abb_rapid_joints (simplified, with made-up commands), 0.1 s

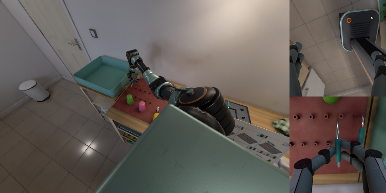R joints 42 31 57 24 -101 -33, 584 -501 1016, 3 1 -100, 96 28 4, 7, tips 0 -12 146, 12 13 147, -12 12 147. L joints -50 14 133 11 -85 90, 146 259 867, -5 -4 -100, -16 -99 4, 126, tips 0 75 145, 12 -74 147, -12 -74 147. Torso joints 846. Base. Head -50 51. Camera 101 -59 1602, 40 -49 -78, -77 -64 0
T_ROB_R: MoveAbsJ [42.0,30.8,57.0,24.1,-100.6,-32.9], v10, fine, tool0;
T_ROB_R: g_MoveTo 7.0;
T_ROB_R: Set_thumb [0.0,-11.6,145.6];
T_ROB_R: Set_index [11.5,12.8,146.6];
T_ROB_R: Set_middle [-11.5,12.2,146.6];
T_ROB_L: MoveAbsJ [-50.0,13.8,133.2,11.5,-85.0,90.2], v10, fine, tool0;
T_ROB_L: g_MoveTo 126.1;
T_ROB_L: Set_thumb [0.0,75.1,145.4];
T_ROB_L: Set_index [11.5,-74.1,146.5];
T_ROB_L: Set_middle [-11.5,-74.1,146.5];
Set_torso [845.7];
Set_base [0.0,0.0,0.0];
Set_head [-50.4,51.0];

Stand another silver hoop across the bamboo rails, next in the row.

T_ROB_R: MoveAbsJ [37.7,37.0,61.9,30.3,-102.6,-37.3], v300, fine, tool0;
T_ROB_R: g_MoveTo 0.0;
T_ROB_R: Set_thumb [0.0,-0.6,140.8];
T_ROB_R: Set_index [11.5,4.2,143.6];
T_ROB_R: Set_middle [-11.5,2.8,142.8];
T_ROB_L: MoveAbsJ [-50.1,13.8,133.3,11.4,-85.0,90.2], v10, fine, tool0;
Set_head [-50.3,51.0];
